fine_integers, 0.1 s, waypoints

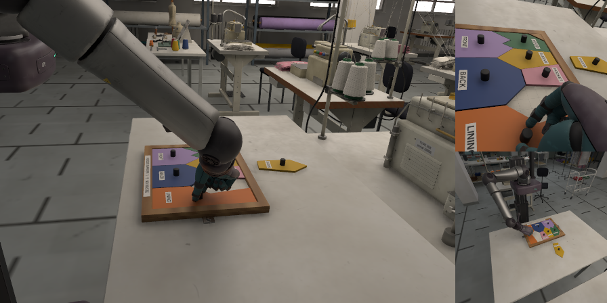R 450 -134 32, -28 25 -93, 63 78 2, 12, tips 15 28 124, 15 66 126, 7 44 71, -9 41 63, -21 39 57. Base. Camera 310 -785 427, 27 87 -40, 96 -27 4
45020,-13443,3186,-9178,-26251,-2067,1166,1536,2820,12397,1544,6567,12550,673,4405,7113,-941,4051,6341,-2125,3860,5689,0,0,0

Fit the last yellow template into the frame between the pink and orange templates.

45033,-13453,3254,-9178,-26251,-2069,1132,1536,2728,12396,1526,6572,12546,605,4391,7425,-1013,4010,6611,-2123,3909,5889,-44,26,-1
